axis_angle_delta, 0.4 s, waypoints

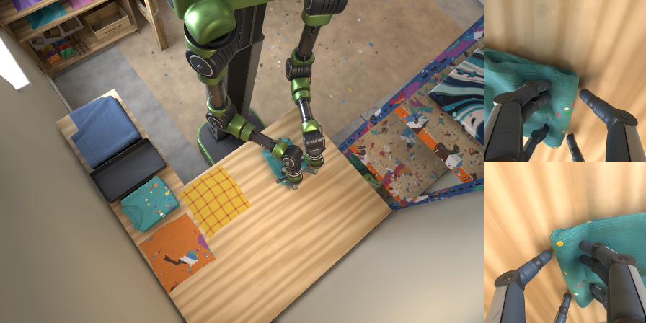R 474 -49 30, -9 7 -99, -99 13 10, 41, tips 0 -29 146, 12 29 147, -12 29 147. L 464 58 30, -9 -7 -99, 98 15 -10, 42, tips 0 30 145, 12 -29 147, -12 -29 147. Base. Camera 582 -506 1399, -21 22 -95, 55 83 7

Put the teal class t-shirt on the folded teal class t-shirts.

right position: -0.1 0.0 -0.7; gripper: 4.1; thumb: 0.0 0.0 0.0; index: 0.0 0.0 0.0; middle: 0.0 0.0 0.0
left position: -0.1 0.0 -0.7; gripper: 4.2; thumb: 0.0 0.0 0.0; index: 0.0 0.0 0.0; middle: 0.0 0.0 0.0
base: 0.0 0.0 0.0
